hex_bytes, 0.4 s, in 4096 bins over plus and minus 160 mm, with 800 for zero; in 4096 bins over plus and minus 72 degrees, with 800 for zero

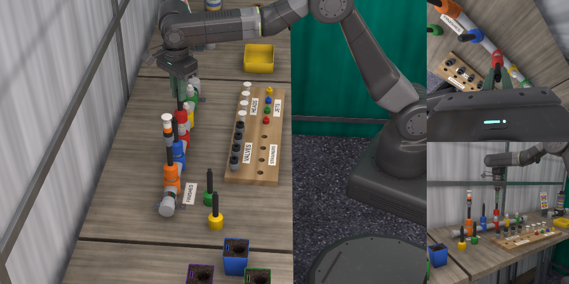R -104 882 1314, 0 100 0, -71 0 70, 14. Base. Camera 1063, -1 62 78, 100 1 0

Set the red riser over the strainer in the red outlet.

8067F580F800800800EDA800800800
